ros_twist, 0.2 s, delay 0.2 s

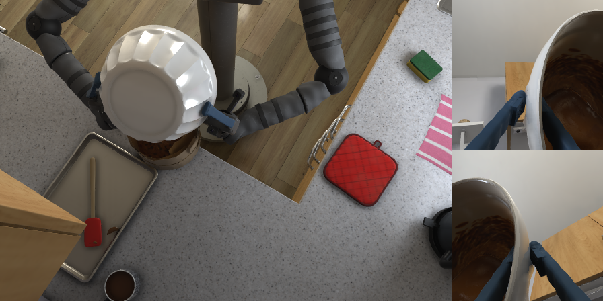R 495 -224 1234, -3 19 98, 3 -98 20, 5. L 542 28 1234, 13 -27 96, -34 -92 -21, 6. Camera 883 115 2120, -26 -2 -97, -10 100 0

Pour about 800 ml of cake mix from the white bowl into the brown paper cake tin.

right_twist: {linear: {x: 0.014, y: -0.003, z: 0.003}, angular: {x: 0.02, y: 0.08, z: 0.03}}
right_gripper: {position: 0.000}
left_twist: {linear: {x: 0.015, y: -0.003, z: 0.001}, angular: {x: -0.01, y: 0.12, z: -0.01}}
left_gripper: {position: 0.000}
